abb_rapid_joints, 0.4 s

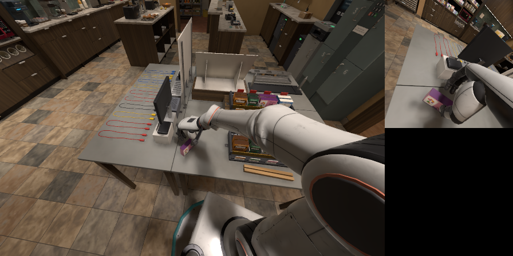R joints -39 3 128 43 32 -86, 376 385 93, -1 0 -100, 25 97 0, 45, tips 21 33 177, 34 100 178, 9 99 178, -14 57 93, -30 56 84. Torso joints 447. Base. Camera 10 189 712, 58 26 -77, 41 -91 0
MoveAbsJ [-39.3,3.1,127.7,42.9,32.0,-86.0], vmax, fine, tool0;
g_MoveTo 44.8;
Set_thumb [21.1,33.2,176.5];
Set_index [33.9,99.7,178.0];
Set_middle [8.6,99.1,177.9];
Set_ring [-13.8,56.9,93.5];
Set_little [-30.1,55.8,84.2];
Set_torso [447.1];
Set_base [0.0,0.0,0.0];

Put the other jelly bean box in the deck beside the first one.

MoveAbsJ [-39.5,5.9,129.0,50.2,28.7,-91.8], vmax, fine, tool0;
Set_thumb [21.2,33.2,176.5];
Set_ring [-13.9,56.1,92.6];
Set_little [-29.7,55.8,84.3];
Set_base [0.0,0.2,0.0];
